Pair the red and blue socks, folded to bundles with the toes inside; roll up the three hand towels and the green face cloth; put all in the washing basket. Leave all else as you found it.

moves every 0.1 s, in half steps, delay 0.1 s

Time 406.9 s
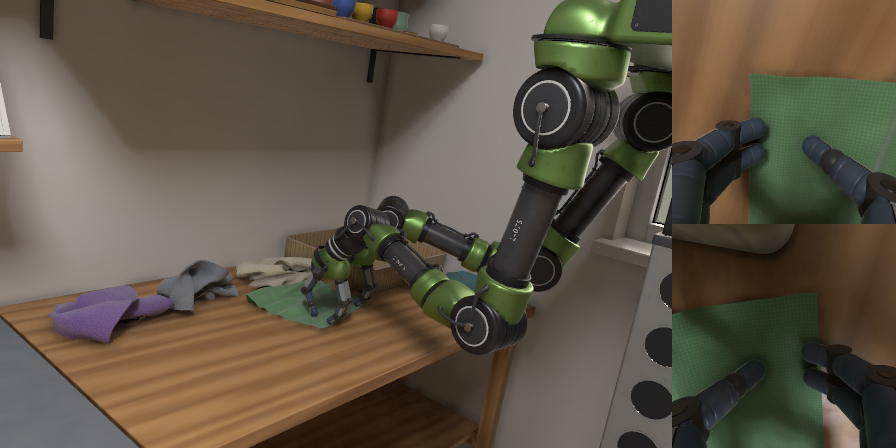C513 R526626601500600500588500453029t500476645i512522646m488522647e625584574 L510626567500600500411500545029t500523645i512477647m488478647e579591495

R501508498 L503508499t500497499i500503499m500504499
Lt500498500i500502500m500501500
R500506500t500503500i500498500m500498500 L500504500t500497500i500502500m500503500
Rt500507498i500495499m500495499 Lt500494498i500505499m500505499
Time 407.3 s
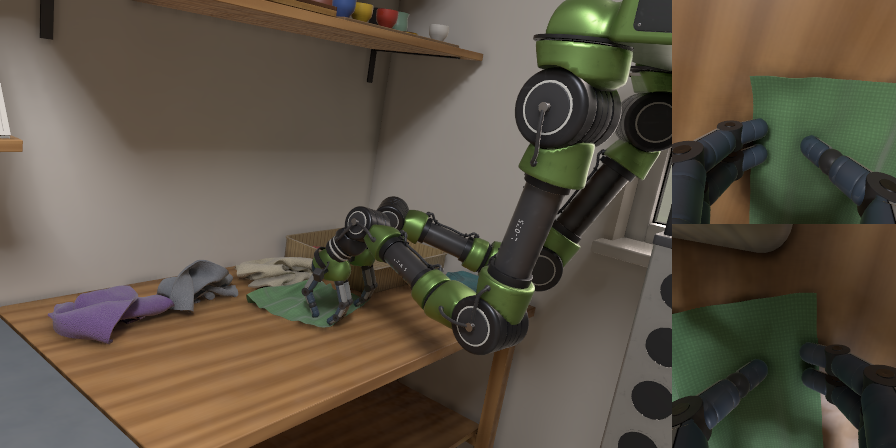C513 R526627601500600500588500453025t500478645i512521646m488521646e625584574 L510627567500600500411500545025t500522645i512479646m488480646e579591495

Rt500509497i500493498m500493498 L500506500t500491497i500507498m500508498
R502504501t500508497i500493498m500493498 Lt500492497i500507498
Rt500506498i500495499m500494499 Lt500494498i500505499m500505499
R503502499i500496500 Li500504500m500503500
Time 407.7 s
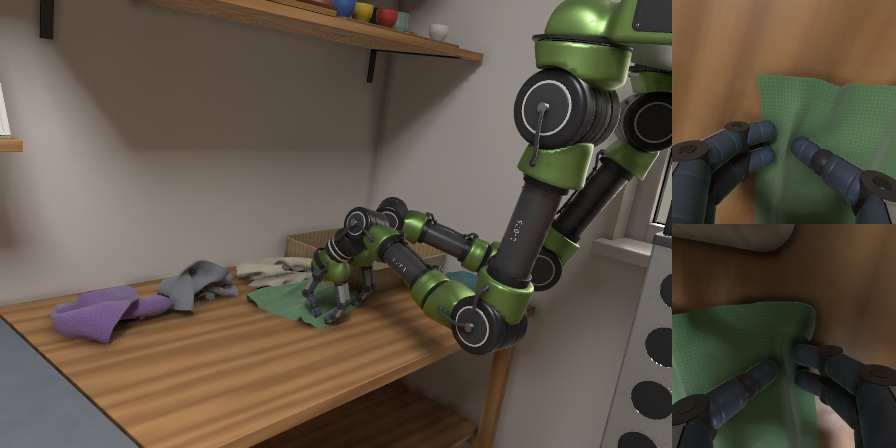C513 R526627601500600500588500453010t500487642i512514644m488514644e624584574 L510627567500600500411500545010t500513642i512486644m488487644e579591495

R503502499t500503500i500497500m500497500 Lt500497500m500503500
R503504499t500503500i500497500m500497500 Li500502500
L500504500t500498500i500502500m500502500
Rt500500501i500500501m500499501 Lt500499501i500501501
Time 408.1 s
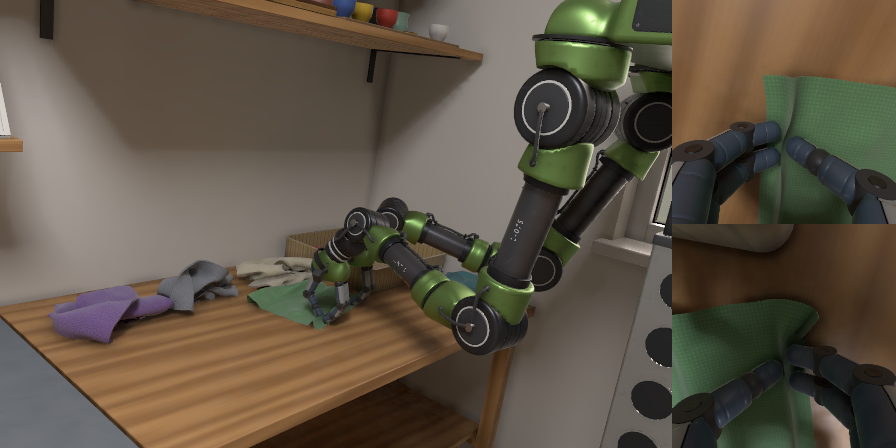C513 R526627601500600500588500453002t500491642i512510643m488510644e625584574 L510627567500600500411500545003t500510642i512489644m488490644e579591495

Rt500498502m500501502 Lt500501501i500500501m500500501
R500506500t500497502i500502502m500502502 L501504498t500503502i500498502m500498502
R500506500t500497502m500503502
Ri500502502 L501506498t500502501
R503506499t500497502i500503502 Lt500500501i500499501m500499501
Rt500496502i500504502m500504502 Lt500499500i500500501m500500501
R503506499t500500501i500501501m500501501 Lt500496499i500503500m500503500
Rt500503499i500499500m500498500 L501506498t500495498m500504499
